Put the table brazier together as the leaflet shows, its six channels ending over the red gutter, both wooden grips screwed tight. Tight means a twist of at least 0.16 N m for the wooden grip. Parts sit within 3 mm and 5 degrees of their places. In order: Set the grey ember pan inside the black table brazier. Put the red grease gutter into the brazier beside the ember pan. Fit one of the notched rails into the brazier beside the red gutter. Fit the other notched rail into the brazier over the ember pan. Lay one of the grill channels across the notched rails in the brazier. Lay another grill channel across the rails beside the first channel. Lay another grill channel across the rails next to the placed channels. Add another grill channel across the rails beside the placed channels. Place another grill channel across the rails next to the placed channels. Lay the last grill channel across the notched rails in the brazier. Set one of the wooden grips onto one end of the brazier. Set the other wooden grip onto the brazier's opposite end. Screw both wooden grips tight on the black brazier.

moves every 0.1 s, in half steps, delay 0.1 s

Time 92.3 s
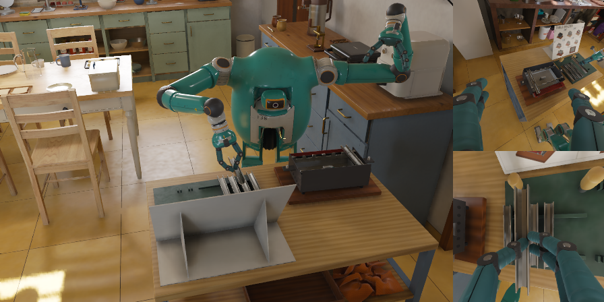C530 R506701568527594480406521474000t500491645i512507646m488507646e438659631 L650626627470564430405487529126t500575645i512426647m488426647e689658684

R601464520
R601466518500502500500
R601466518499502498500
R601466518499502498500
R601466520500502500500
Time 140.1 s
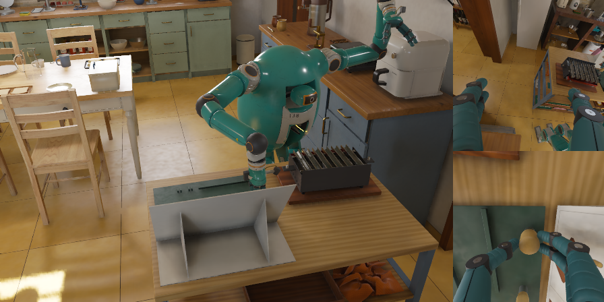C530 R520719535500600500528500404026t500477646i512520647m488520646e478654597 L688626697513564425405487473126t500575645i512426647m488426647e691658767

Rt500504498i500498499
Rt500511496i500494498m500495498
Rt500516494i500488496m500489496
Rt500517494i500485495m500487495
hold
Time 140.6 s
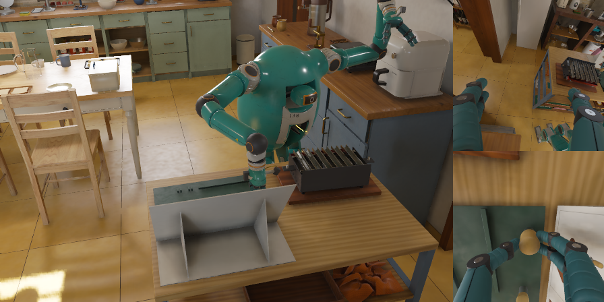C530 R520720535500600500528500404023t500480645i512520647m488519646e478655597 L688626697513564425405487473126t500575645i512426647m488426647e691658767

R500496500m500487496
R499490498
R500472500
R500450500
R500438500
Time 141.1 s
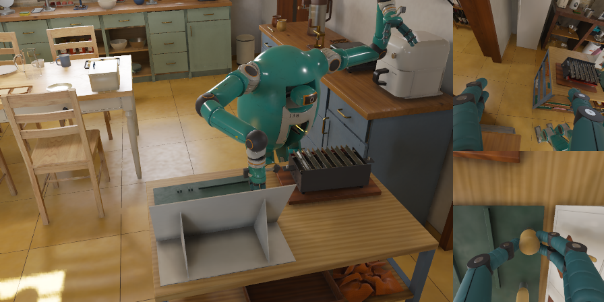C530 R520713535500600500528500404022t500480645i512520647m488519646e478652597 L688626697513564425405487473126t500575645i512426647m488426647e691658767

R500442500
R500458500
R500480500
hold
hold
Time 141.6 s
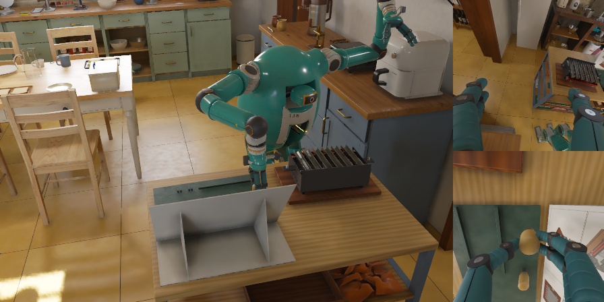C530 R520704535500600500528500404022t500480645i512520647m488519646e478649597 L688626697513564425405487473126t500575645i512426647m488426647e691658767

R522486510500494500500e507488496
R546468520500484500500
R567452528500476500500
R578446536501472502500
R585442539500472500500
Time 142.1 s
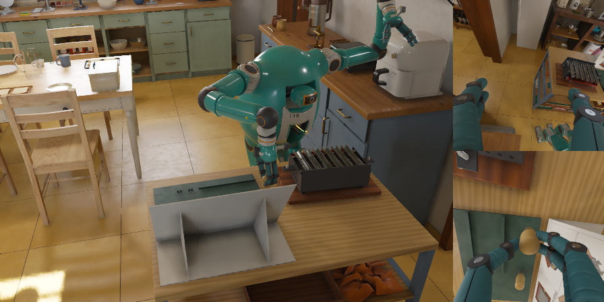C530 R531697540500600500540500408022t500480645i512520647m488519646e481647596 L688626697513564425405487473126t500575645i512426647m488426647e691658767

R584442537500472500500
R584444537502470499500
R587448540502468499500e555480483
R593456541500470500500e560480484
R596468542500470500500e565484485
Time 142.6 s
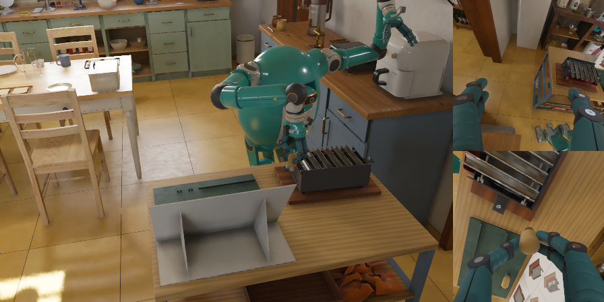C530 R557681552500600500566500425022t500480645i512520647m488519646e496641590 L688626697513565425405487473126t500575645i512426647m488426647e691658767

R597480544502470499500e568476491
R598494543502470499500e569482492
R598500543500470500500
R599508544500470500500
R599508544499470498500
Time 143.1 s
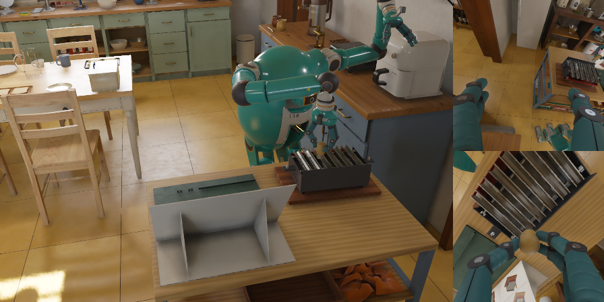C530 R582679562500600500583501445022t500480645i512520647m488519646e512638588 L688626697513565425405487473126t500575645i512426647m488426647e691658767

R599508544499470498500
R598508543500470500500
R598508543500472500500
R599510544500470500500e590496524
R599510544499470498500i500485494m500487495e590494532
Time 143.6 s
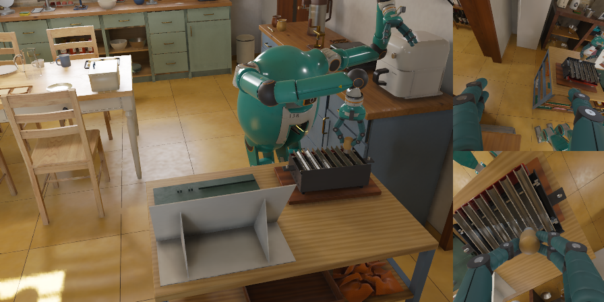C530 R612681576499600501596501473022t500480645i512520647m488519646e541639592 L688626697513564425405487473126t500575645i512426647m488426647e691658767

R597514544499470498500e590500536
R590524541500468500500e586508538
R565534529500474500500e563516529
R539534517499480498500e533516518
R515520505
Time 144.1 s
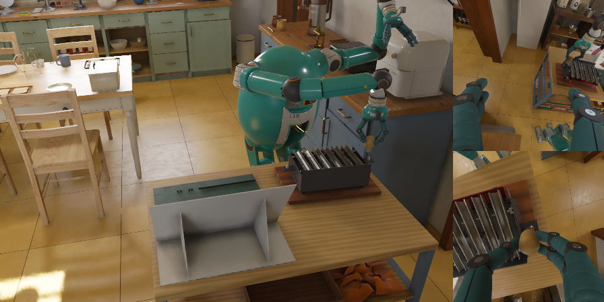C530 R631687584499600501600501497022t500479645i512519646m488518646e559641599 L689626697513564425405487473126t500575645i512426647m488426647e691658767

R504508502
hold
R500500500500498500500
R500500500
hold
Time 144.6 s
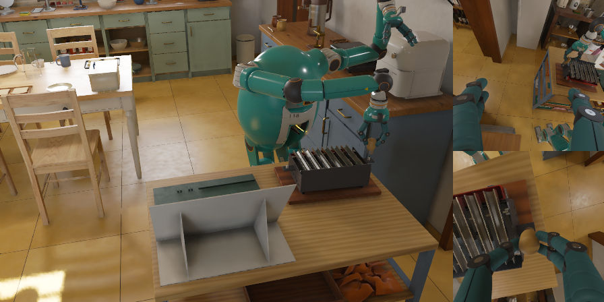C530 R632689585500600500600500501022t500479645i512519646m488518646e560642600 L688626697513564425405487473126t500575645i512426647m488426647e691658767

R500500500
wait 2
R498512497
R499524494
R499524494
R499518498
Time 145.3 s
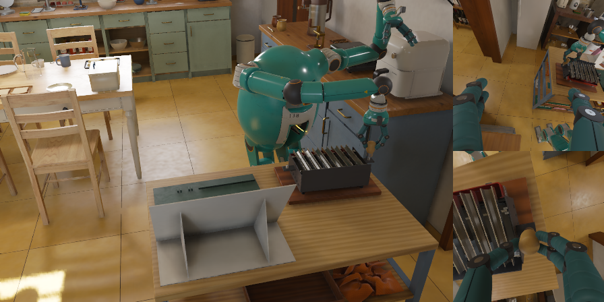C530 R632693584500600500600500501022t500479645i512519646m488518646e560643600 L688626697513564425405487473126t500575645i512426647m488426647e691658767

R500514500
R500514500
hold
R500504500
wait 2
Rt500508497i500492497m500494498
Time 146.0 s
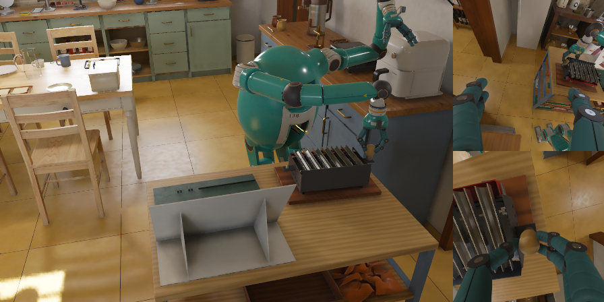C530 R632696584500600500600500501025t500478645i512520646m488519646e560646600 L688626697513564425405487473126t500575645i512426647m488426647e691658767

Rt500499500i500499500m500499500
Rt500499500i500501500m500501500
Rt500498500i500503500m500503500
Rt500497500i500504500m500504500
Rt500497500i500504500m500504500
Rm500503500
Rm500502500
Rt500499500
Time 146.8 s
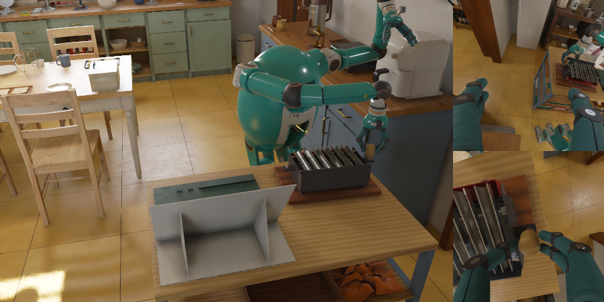C530 R632696584500600500600500501034t500474645i512525647m488525646e560646600 L688626697513564425405487473126t500575645i512426647m488426647e691658767

Rm500501500
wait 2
R500472500 L504508484496506505500t500492500i500509500m500509500e497510506
R495448499 L509516467491514512500t500488500i500512500m500512500e494522513
R466444489500492500500 L513520458487520517500t500489500i500511500m500511500e495528507
R434458478500484500500 L516524447483524519500t500491500i500511500m500511500e497532502
R412474467500478500500 L515526441481526520500t500493500i500511500m500511500e500536493
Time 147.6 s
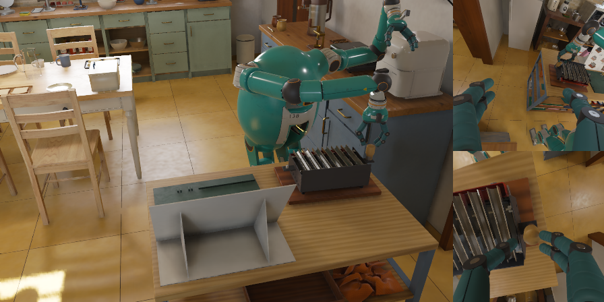C530 R629688583500600500600500503034t500474645i512525647m488525646e557642598 L690629691501560420404479483110t500564646i512437647m488437647e690661769

R403490463500476500500 L514526439481526520500t500494500i500511500m500511500e504534486
R400504463501476502500 L513530437483528519500t500494500i500511500m500511500e507530480
R401500464500474500500 L508526433484528516500t500494500i500511500m500511500e509520476
R401504464500474500500 L497528426485530513500t500493500i500511500m500511500
R400512463501476502500 L486530416488532511500t500492500i500511500m500511500
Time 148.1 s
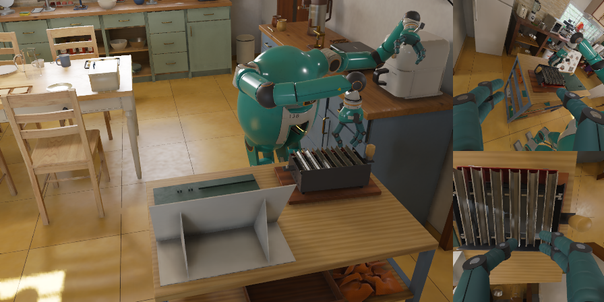C530 R601684573501600499596500528034t500474645i512525647m488525646e526642588 L693637672467543416410460515081t500553646i512455647m488455647e692669763

R403516463501476502500e410504496 L478528409491534508500t500491500i500512500m500512500
R404520465500474500500 L473528405492532502500t500491500i500512500m500512500
R401520464500474500500 L469528402497528499500t500491500i500511500m500511500
R401520464501476502500 L467530402504522495500t500490500i500506500m500506500
R403520463501476502500 L464528401510514490500t500489500i500504500m500504500
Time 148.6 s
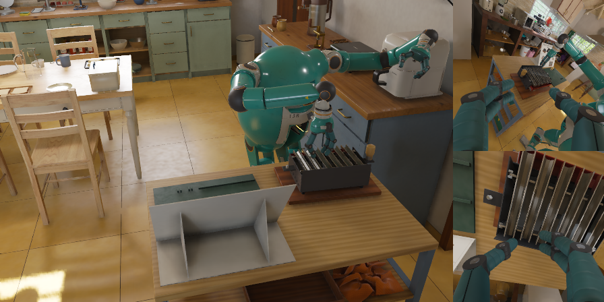C530 R576689564501600499588500548034t500474645i512525647m488525646e506644588 L686644649443537426419458542054t500541646i512471647m488471647e698665749

R403520463500476500500 L464528401515506487500t500491500m500501500
R401520464500476500500 L464528401519500485500t500493498i500507498m500507498
R402520466500474500500e432494525 L462530402522496483500t500496500i500501500m500501500
R402520466500474500500 L462530402526494481500t500493498i500504499m500504499
R403520463498476501500 L462528402525494479500t500498500i500497500m500497500
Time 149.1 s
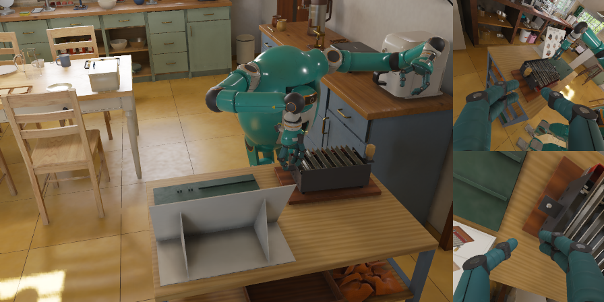C530 R549694554501600500574500567034t500474645i512525647m488525646e486645593 L676652622444554437417461541034t500529645i512477646m488477646e701658722

R403522463498474501500 L460530403525494479500m500498500
R401520464500474500500 L455530406525494479500
R401520464500476500500 L450532409527494478500
R404520465500476500500 L446534418528494477500
R401520464498474501500 L438536432530494476500
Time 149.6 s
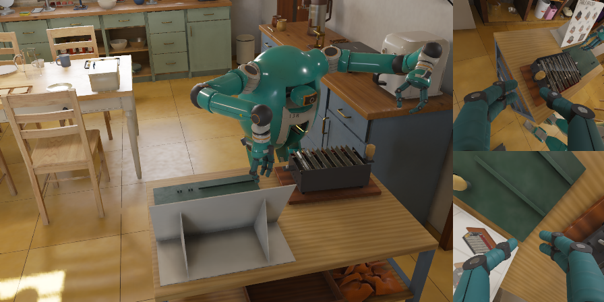C530 R523700545501600500556500583034t500474645i512525647m488525646e472645601 L665661596458577451409469529034t500526645i512475646m488475646e694651690

R402520466498474501500 L433534448530494476500
R402520466500474500500 L432532465527494475500
R401520464500474500500e491500508 L433530476527494475500
R404520465498476501500 L437528487528496477500
R409518467498476501500 L440526495528496477500
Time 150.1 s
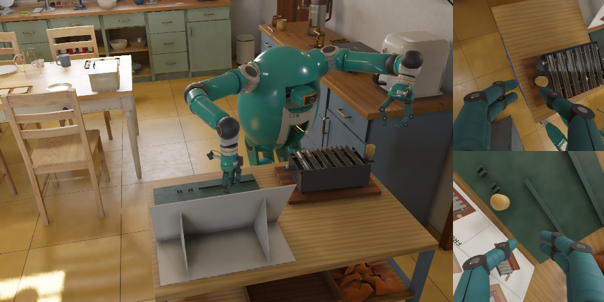C530 R495705535501600501535499594034t500474645i512525647m488525646e467645604 L648671584479594474403483518035t500526645i512474646m488475646e676643667

R425516474499480503500 L442530503528494477500
R445512481498486501500 L446538506529496479500
R471506489498492501500 L464546505521498484500
L480546505511498491500
L495530503
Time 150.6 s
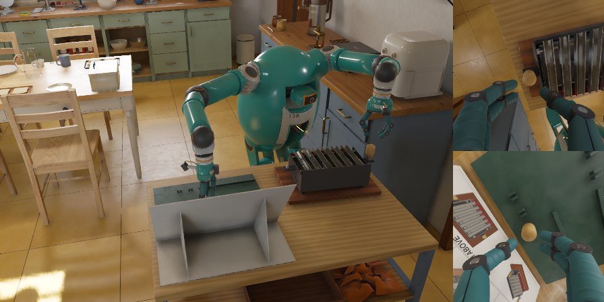C530 R477709529501600500520500598034t500474645i512525647m488525646e468648603 L634681584499600498401499512035t500526645i512474646m488475646e658640654

hold
L500502500
hold
hold
R500500500
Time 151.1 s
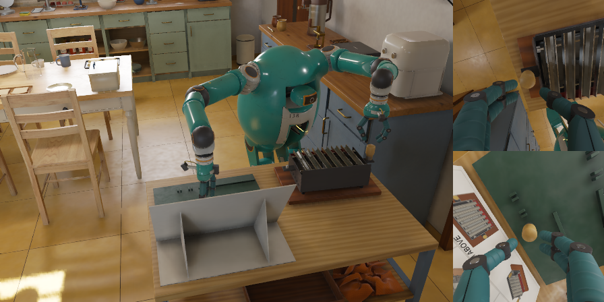C530 R478709529500600500520500598034t500474645i512525647m488525646e468648603 L633685585500600500401500511035t500526645i512474646m488475646e657642653

hold
hold
R500516500
R502532499503498501500
R503536501
R500530500500500500500
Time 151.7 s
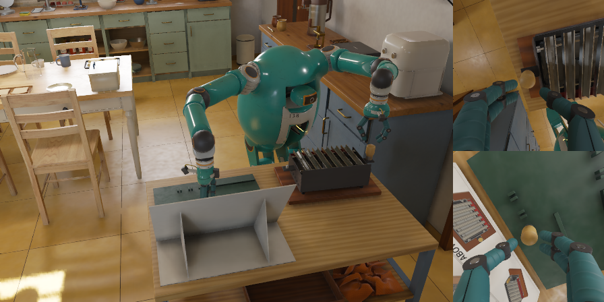C530 R478713529500600501519499598034t500474645i512525647m488525646e469650603 L633685585500600500401500511035t500526645i512474646m488475646e657642654

R500526500
R500524500t500504500i500496500m500496500
R500516500t500508500i500493500m500493500
R500508500t500505499i500496499m500497499
Rt500502500i500497500m500498500
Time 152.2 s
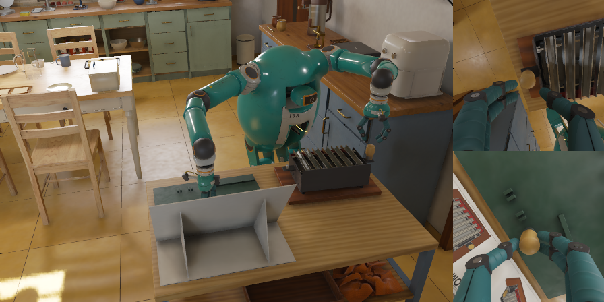C530 R478719529500600501519499598026t500478646i512521647m488521647e469653602 L633685585500600500401500511035t500526645i512474646m488475646e657642654

Rt500504499i500497499m500497499
Rt500511497i500492498m500492498
Rt500517494i500488496m500487496
Rt500517493i500487496m500487496
R500494500t500517493i500487496m500486496
R500482500
R500460500
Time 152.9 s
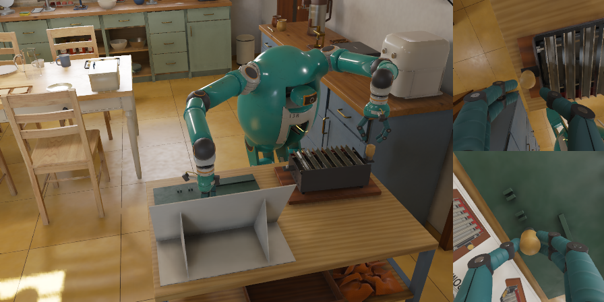C530 R478719529500600501519499598022t500481645i512520646m488520646e469652602 L633685585500600500401500511035t500526645i512474646m488475646e657642654

R500442500
R500438500
R500448500 L500500500
R500470500
hold
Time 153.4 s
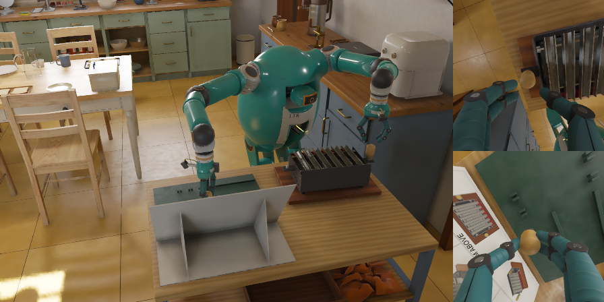C530 R478706529500600500519500598022t500481645i512520646m488520646e469648603 L633685585500600500401500511035t500526645i512474646m488475646e657642654

hold
hold
R521492513500492500500 L500500500500456500500
R543484526500484500500e482480517 L500500500500412500500
R563476538500478500500e481472520 L500500500500396500500
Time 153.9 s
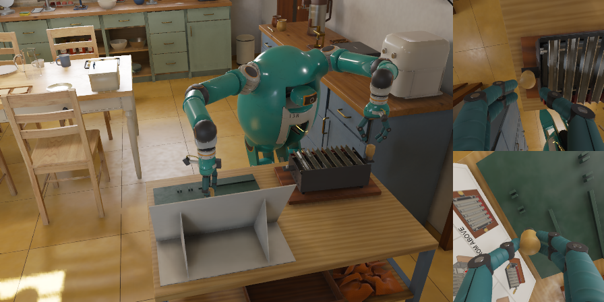C530 R481703531500600500515500599022t500481645i512520646m488520646e468647603 L633685585500600500401500489035t500526645i512474646m488475646e657642653

R576472544500474500500 L500500500499396498500
R583470549500472500500 L500500500499396498500
R583470549502470499500 L500500500500394500500
R583470549502470499500 L500500500500394500500e499508498
R583470549502470499500 L500500500500396500500
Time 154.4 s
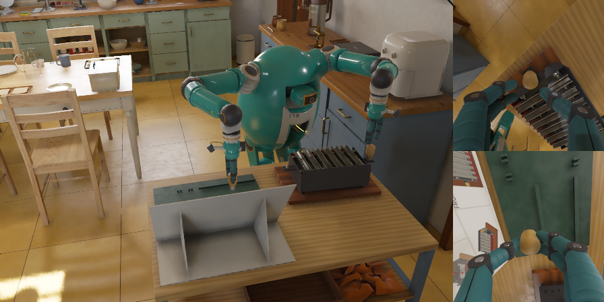C530 R504695544500600500487500599022t500481645i512520646m488520646e464640607 L633685585500600500464500407035t500526645i512474646m488475646e657642653

R583470549502470499500 L500500500500396500500
R583470549502470499500 L500498500500394500500
R583472549502472499500 L500500500499394498500
R583474549500472500500 L500500500499396498500
R584484551500470500500e531500478 L500500500500396500500
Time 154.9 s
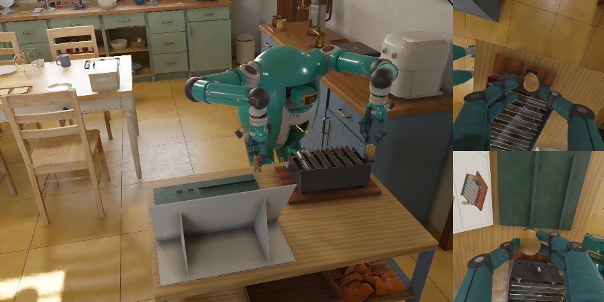C530 R527687558500600500460500592022t500481645i512520646m488520646e469640603 L633685585500600500558500418035t500526645i512474646m488475646e657643653

R587492551502468499500e536502475 L500500500500394500500
R586504550502470499500e541510472 L500500500500396500500
R582512547502472499500e544512472 L500500500500394500500
R565514537502476499500 L500498500497396499500
R546514529502478499500 L500500500499396498500
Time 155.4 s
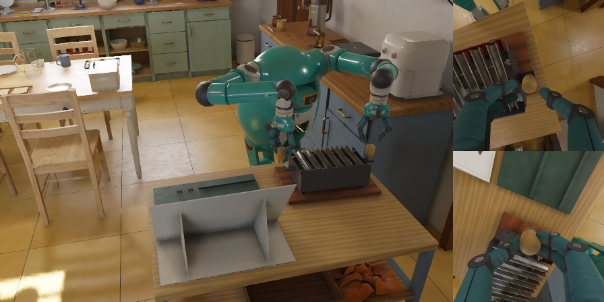C530 R548688570500600501438499579022t500481645i512520646m488520646e478642597 L633684585500600500600500494035t500526645i512474646m488475646e657643653

R525510516500468500500 L500502500500394500500
R506502503499456498500 L499500498500402500500
R499500498501468497500 L500500500500440500500
L498500501500478500500
R500500500500498500500
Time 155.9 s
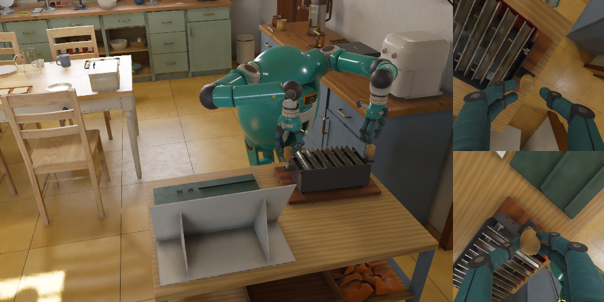C530 R552689573500600501419500559022t500481645i512520646m488520646e482644595 L633685585500600500576499565035t500526645i512474646m488475646e657643653

hold
hold
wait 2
R500512500498500501500 L504514495498500501500
R500524500 L506530490
R500524500 L505536493
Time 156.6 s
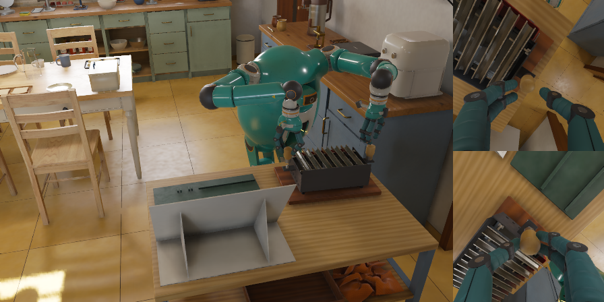C530 R552691573500600500419500558022t500481645i512520646m488520646e482645595 L633687584500600500576500565035t500526645i512474646m488475646e657644653

R498516501 L501534497
R498514501 L500530500498500501500
R500514500 L500526500
L500516500
hold
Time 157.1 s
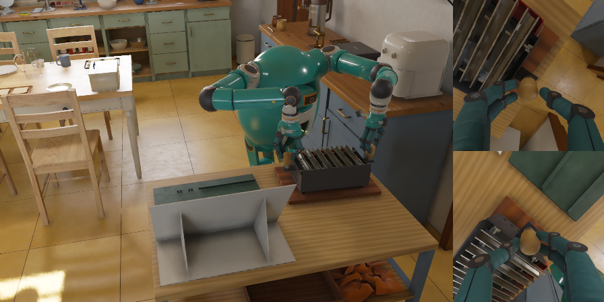C530 R552695573500600500419500558022t500480645i512519646m488520646e482646595 L634695583499600499576501565035t500526645i512474646m488475646e658648653

hold
Lt500497500i500503500m500503500
Lt500490500i500511500m500510500
Lt500496500i500502500m500503500
L500500500t500491497i500506498m500506498
Lt500486494i500509496m500509496
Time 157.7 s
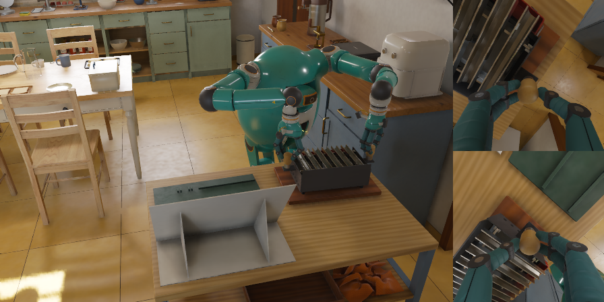C530 R552695573500600500419500559022t500480645i512519646m488520646e482646595 L634695583499600499576501565026t500522646i512479646m488480646e658648653

Lt500485494i500511496m500510496
Lt500484494i500512497m500511497
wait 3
R498504501500546500500t500516494m500487495 L500498500500546500500
R498504501500592500500 L499500498500594500500
R498502501500610500500t500515495i500488496e498492501 L499500498502610499500t500486495i500510497m500509497
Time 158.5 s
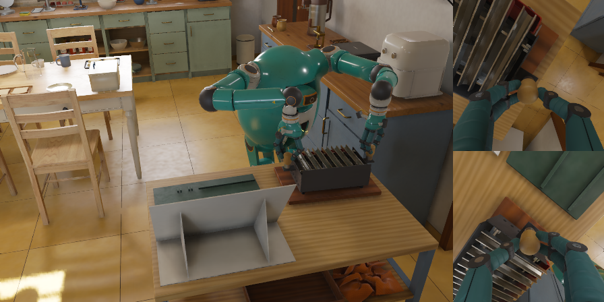C530 R552695572500600500427500568022t500480645i512519646m488519646e482646595 L634695583499600499584501555023t500521645i512480646m488482646e658648654

R498502501500612500500 L499500498499610498500
R498504501502612499500i500489496m500488496 L499500498499610498500
R500504500502612499500m500489496 L500500500500610500500
R500504500502612499500t500515494e501492502 L500500500500610500500
R500502500501612502500 L502500499500610500500
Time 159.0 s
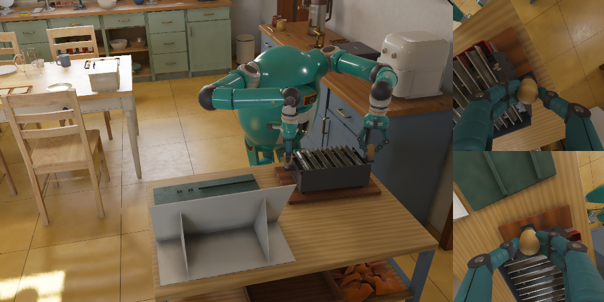C530 R552695572500600500522500598022t500480645i512519646m488519646e481645595 L633695583499600500589501455023t500521645i512480646m488482646e658648653

R498502501501612502500 L499500498499610498500
R501504502500612500500 L499500498499612498500
R501504502500612500500 L500500500500612500500
R500502500502612499500e497492502 L502500499500612500500
R500502500502610499500 L502500499499610498500
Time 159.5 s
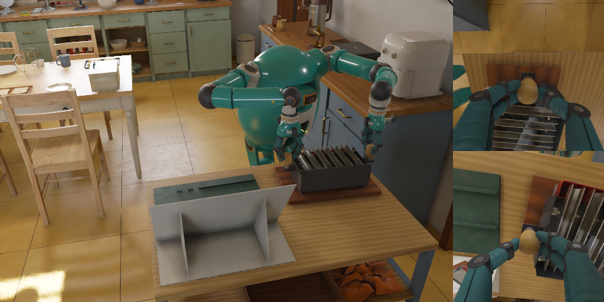C530 R552696573500600501598500520022t500480645i512519646m488519646e481643596 L633695583499600500496500400023t500521645i512480646m488481646e657647653

R501502502500612500500 L502500499499612498500
R501502502500612500500 L502500499500610500500
R502502499500612500500 L502500499500610500500
R502502499500610500500e499492503 L502500499500610500500
R502502499500610500500 L502500499500612500500e501504502
